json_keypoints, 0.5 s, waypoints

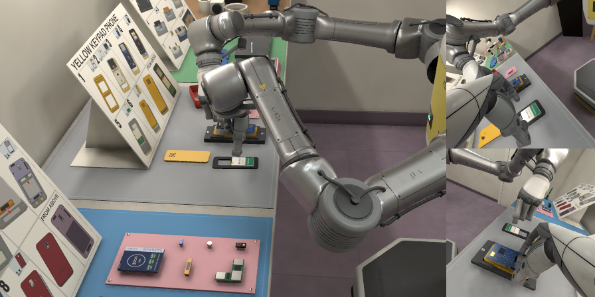R 640 27 40, -24 2 -97, 4 100 1, 8, tips 17 34 123, 18 67 124, 7 49 68, -11 47 60. L 592 157 54, -2 0 -100, 0 100 0, 28, tips 15 -20 122, 17 -82 124, 7 -47 80, -11 -44 71. Base. Camera 467 1249 740, 13 -84 -53, -99 -13 -4
{"right": {"points": [669.6, 24.2, 156.4, 639.8, 12.9, 39.9, 640.9, 40.9, 40.3], "thumb": [16.8, 33.7, 122.8], "index": [18.2, 66.8, 124.2], "middle": [7.1, 49.0, 67.8], "ring": [-10.8, 46.7, 60.4]}, "left": {"points": [593.9, 157.3, 174.2, 591.7, 181.5, 54.3, 591.8, 133.3, 54.3], "thumb": [14.6, -19.6, 122.4], "index": [16.7, -81.5, 123.7], "middle": [7.2, -46.6, 80.2], "ring": [-11.1, -43.8, 71.2]}, "base": [0.0, 0.0, 0.000]}

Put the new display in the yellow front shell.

{"right": {"points": [670.1, 22.8, 155.4, 640.4, 15.5, 39.0, 641.1, 35.5, 39.2], "thumb": [15.9, 48.7, 117.7], "index": [20.9, 52.4, 117.0], "middle": [7.1, 49.1, 67.8], "ring": [-10.8, 46.7, 60.7]}, "left": {"points": [594.3, 155.2, 174.2, 592.2, 179.3, 54.2, 592.3, 131.1, 54.2], "thumb": [14.4, -19.6, 122.4], "index": [16.7, -81.6, 123.7], "middle": [7.1, -46.7, 79.6], "ring": [-11.1, -44.1, 70.5]}, "base": [0.1, 0.0, 0.000]}
